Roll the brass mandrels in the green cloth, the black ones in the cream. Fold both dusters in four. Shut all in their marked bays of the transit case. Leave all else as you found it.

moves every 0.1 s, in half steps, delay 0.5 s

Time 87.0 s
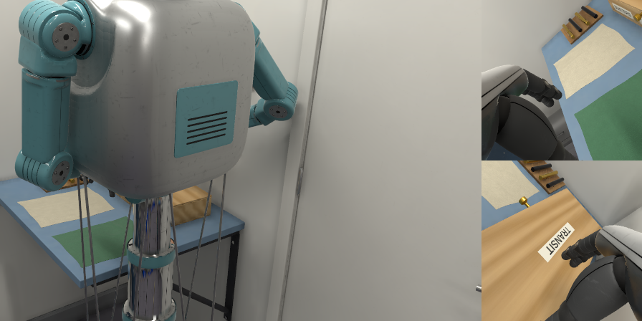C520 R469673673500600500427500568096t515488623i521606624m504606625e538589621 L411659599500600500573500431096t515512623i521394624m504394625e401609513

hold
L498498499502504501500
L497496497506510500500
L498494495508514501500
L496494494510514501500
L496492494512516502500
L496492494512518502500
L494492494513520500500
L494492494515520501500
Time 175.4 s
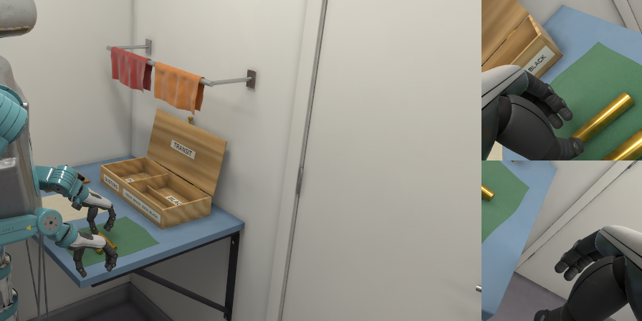C520 R416703559512599505586487549048t515515624i521579626m504579625e342647490 L407704617504600503424505435024t515472624i521434625m504433625e317660625

R487500530499488504500t500502500i500499500m500499500e533514503 L457498508
R487500530499490504500t500495501i500505501m500501501e537514504 L459500507497502501500
R490502528499492504500e525512513 L465500504
R490506528497494503500e512510519 L467502503499502502500
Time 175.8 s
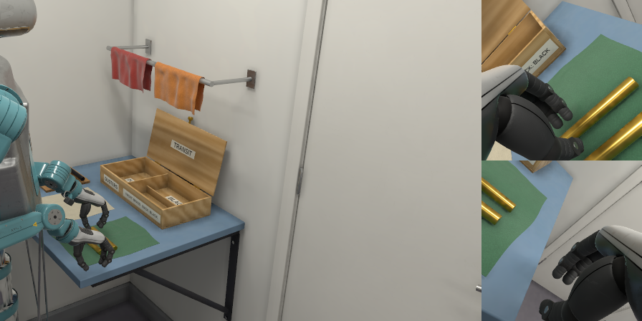C520 R413703565508600505582491557032t516525624i521570625m504573625e351650487 L400702619502600501423502436024t515472624i521434625m504433625e312659628

R488508528497494503500i500501500e509510522 L470506502
R488508528499494504500e520510516 L470510502
R491508526499494504500e532510511 L470512502
R491508525e532510511 L472512501
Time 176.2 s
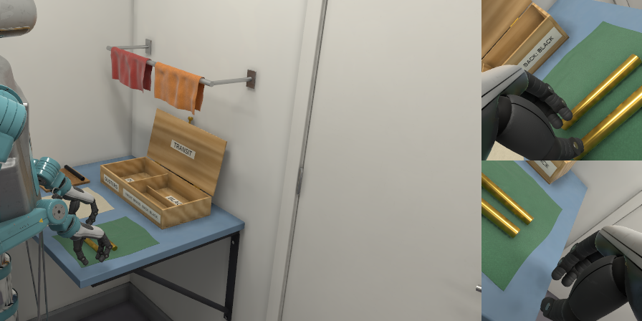C520 R411703572505600504577494563029t516526624i521570625m504571625e358653488 L391702620501600500422501437024t515472624i521434625m504433625e303658631

R492510523497496501500e525508513 L477512500
R493510521497496501500e523508514 L477514500
R493510521499496504500e521506514 L478514501
R494508517499496504500 L481512500
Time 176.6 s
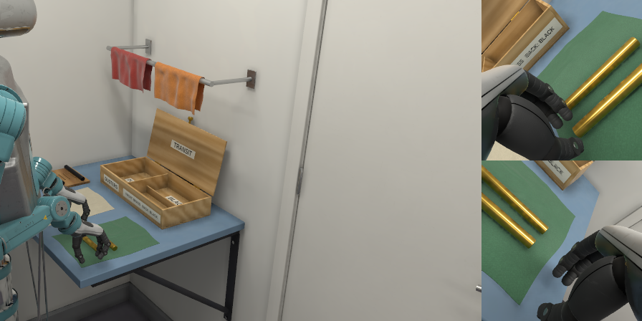C520 R408705578503600502575497566035t515522624i521572625m504572625e361655492 L384703621500600500422500438024t515472624i521434625m504433625e297655633

R495506515499496502500 L484510498
L490508499
hold
L500500500
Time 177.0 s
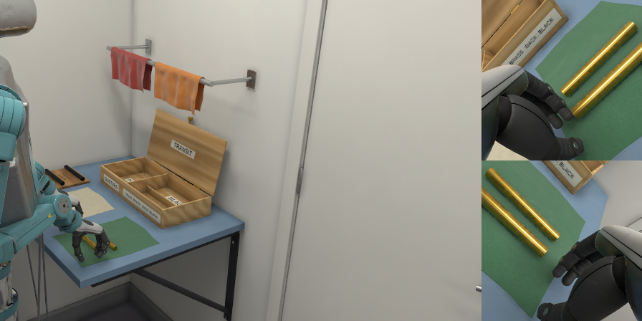C520 R406707582502600500573499569035t515522624i521572625m504572625e367657495 L379706621500600500422500438024t515472624i521434625m504433625e292653634

hold
R500502500 Lt500504500i500496500m500497500
R500506500 L500504500t500506500i500494500m500494500
R500508500 L500508500
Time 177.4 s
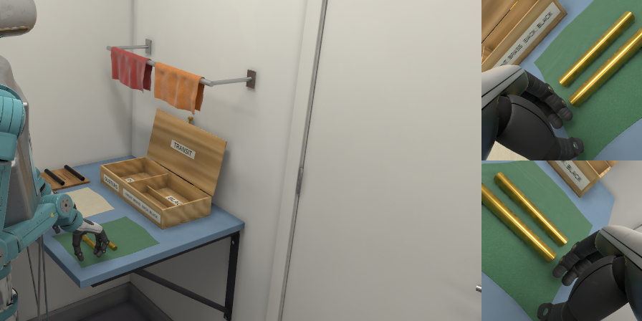C520 R405708585500600500571500570035t515522624i521572625m504572625e368657497 L376708620500600500422500438024t515472624i521434625m504433625e289652634

R502508501 L500510500
R500508500 L500508500
R500508500 L502508501
R500508500 L500508500
R500506500 L500506500
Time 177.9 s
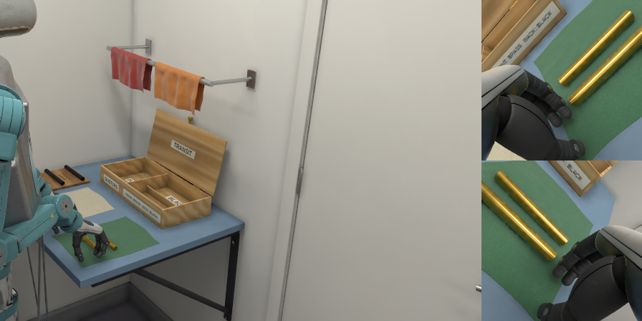C520 R405709585500600500571500570035t515522624i521572625m504572625e368657497 L376709620500600500422500438031t515476625i521430625m504430625e289652634

hold
hold
L500500500
R500502500 L500502500
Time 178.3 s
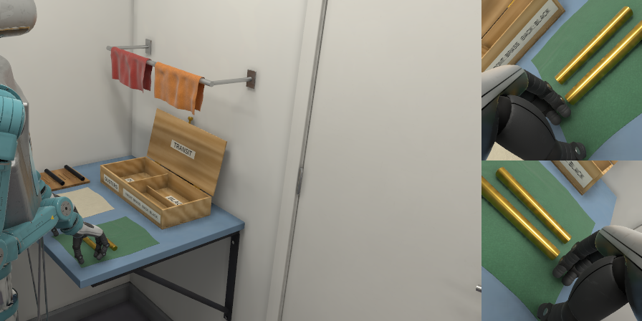C520 R405711585500600500571500570035t515522624i521572625m504572625e368658497 L376711621500600500422500438035t515478624i521428625m504427625e289652634

R500504500 L500504500
R500506500 L500504500
R500506500 L500504500
R500506500 L500506500
R500508500 L500506500
R501506498 L500508500
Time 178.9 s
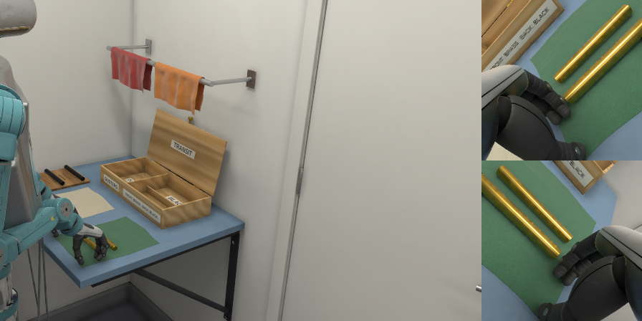C520 R405711585500600500571500570035t515522624i521572625m504572625e368658497 L376711621500600500422500438035t515478624i521428625m504427625e289652634

R501506498 L499506502
hold
hold
Lt501499500i500499501m500500501
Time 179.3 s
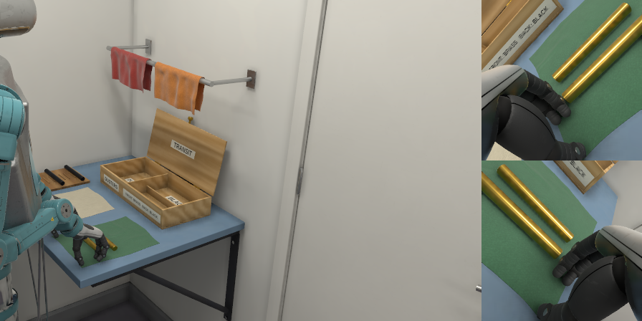C520 R405712585500600500571500570036t515521624i521572625m504572625e368658497 L376712620500600500422500438035t515478624i521428625m504427625e289652634

R502506501t500505500i500496500m500496500 L499506502t500494500i500504500m500504500
R504506501 L501506503
R504504501i500496500m500496500 L503506503502500501500i500505500m500505500
R504506501t500504500i500496500m500495500 L504506506t500496500i500504500m500504500
R505506504t500504500i500496500 L504504506t500496500i500504500m500504500
R505506504i500496500m500496500 L504504506t500495500i500505500m500505500
R505504504t500504500i500496500m500495500 L504506506t500495500
